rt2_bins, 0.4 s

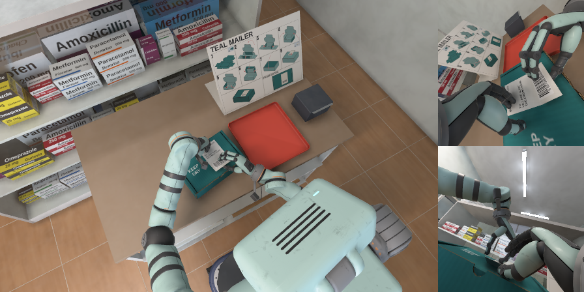R 488 -49 817, 60 65 -47, 57 6 82, 25, tips 11 18 105, 18 55 105, 3 56 105. L 556 1 808, -8 12 -99, -55 82 14, 34, tips 13 -16 105, 19 -62 105, 4 -62 105. Base. Camera 177 127 1719, 38 -20 -91, -46 -89 0

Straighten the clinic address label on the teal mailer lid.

0 111 126 137 108 128 127 151 129 128 128 128 129 128 128 129 128 128 128 128 128 128 128 130 128 128 128 128 127 128 128 127 128 128 128 128
